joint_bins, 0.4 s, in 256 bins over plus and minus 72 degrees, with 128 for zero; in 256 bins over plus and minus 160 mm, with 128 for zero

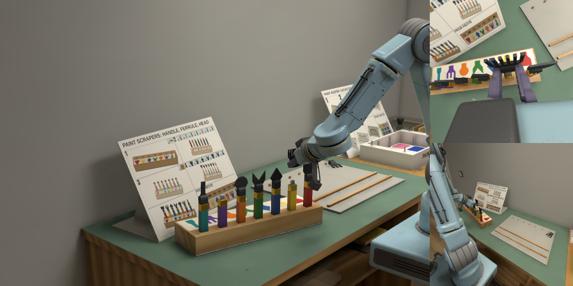R joints -76 19 -18 127 -90 57 120, 396 289 1049, 79 -23 -57, -27 -96 1, 21. Torso joints 518. Base. Camera -519 1579 1526, 66 -70 -26, -73 -69 0

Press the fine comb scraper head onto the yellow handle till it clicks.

128 134 129 130 124 126 138 1 128 128 128 128
